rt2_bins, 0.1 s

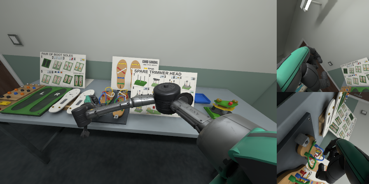R 620 -48 89, 54 -76 -37, 78 62 -13, 15, tips 17 26 107, 17 68 108, 6 43 74, -10 40 66, -22 39 59. L 479 234 598, 76 0 -65, -65 0 -76, 15, tips 17 -26 106, 17 -68 108, 7 -43 74, -10 -40 66, -21 -39 59. Base. Head -27 28. Camera 135 -40 472, 73 -40 -55, -44 -89 5

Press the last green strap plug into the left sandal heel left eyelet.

0 130 129 131 140 133 129 216 128 128 128 128 128 128 128 128 128 128 128 128 128 128 128 128 128 128 128 128 128 216 128 128 128 128 128 128 128 128 128 128 128 128 128 128 128 128 128 128 128 128
